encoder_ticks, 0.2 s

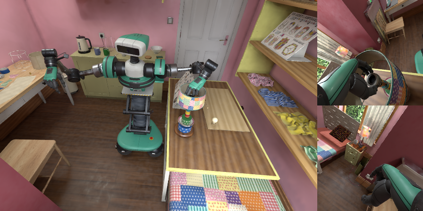R joints 39 73 21 108 88 -104 16, 417 -411 1149, 0 17 -99, 100 10 1, 39, tips 15 10 125, 15 83 126, 6 44 74, -10 40 66, -21 39 59. L joints 77 100 -38 101 126 -90 -39, 380 426 1126, 0 0 -100, -63 78 0, 38, tips 16 -20 124, 24 -73 126, 6 -73 125, -10 -43 56, -22 -41 51. Torso joints 213. Base. Camera 1189 236 1705, -77 -2 -64, -6 100 3
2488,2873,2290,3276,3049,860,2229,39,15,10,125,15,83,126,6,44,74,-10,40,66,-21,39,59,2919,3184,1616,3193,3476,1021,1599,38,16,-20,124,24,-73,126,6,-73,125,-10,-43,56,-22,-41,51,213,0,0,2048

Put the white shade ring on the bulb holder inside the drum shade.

2488,2874,2289,3276,3049,860,2229,39,15,10,125,15,84,126,6,44,74,-10,40,66,-21,39,59,2916,3182,1619,3192,3472,1018,1603,23,16,-34,122,23,-66,124,6,-67,124,-10,-42,56,-21,-41,51,213,0,0,2048
